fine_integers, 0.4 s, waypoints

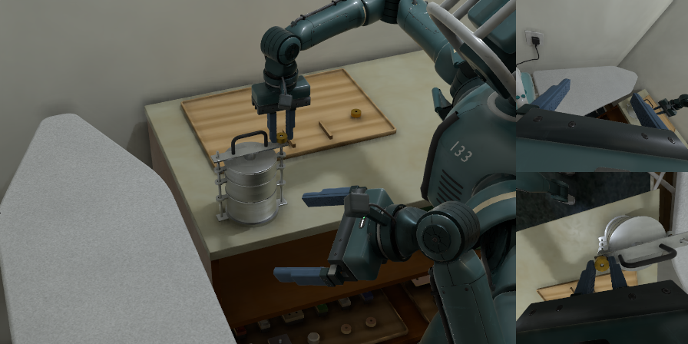R 423 -308 183, 0 0 -100, 93 38 0, 25. L 362 312 451, 84 -37 -39, -27 -92 28, 110. Base. Camera 333 1161 1199, 8 -79 -60, -100 -8 -2
42322,-30777,18313,17526,26051,-1,2464,36227,31228,45062,23391,-1121,14428,11000,0,0,0

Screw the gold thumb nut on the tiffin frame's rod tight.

42335,-30750,18333,25143,18803,-19,3864,36227,31229,45032,23394,-1122,14428,11000,2,0,2
